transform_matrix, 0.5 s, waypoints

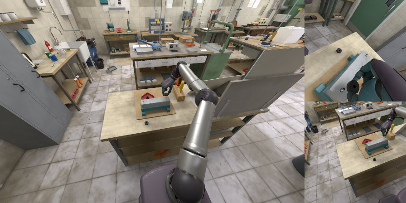R 632 -96 176, 0 0 -100, -23 97 0, 14, tips 15 27 124, 16 66 125, 6 45 63, -10 43 56, -22 42 51. Base. Camera 24 137 708, 71 -14 -69, -19 -98 0
matrix: -0.974 -0.228 -0.004 0.632 -0.228 0.974 0.001 -0.096 0.004 0.002 -1.000 0.176; gripper: 0.014; thumb: 0.015 0.027 0.124; index: 0.016 0.066 0.125; middle: 0.006 0.045 0.063; ring: -0.010 0.043 0.056; little: -0.022 0.042 0.051
base: 0.000 0.000 0.000

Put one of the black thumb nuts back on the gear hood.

matrix: -0.974 -0.227 -0.004 0.623 -0.227 0.974 0.002 -0.105 0.003 0.003 -1.000 0.169; gripper: 0.000; thumb: 0.017 0.041 0.121; index: 0.017 0.052 0.122; little: -0.021 0.042 0.051
base: 0.000 0.000 -0.001
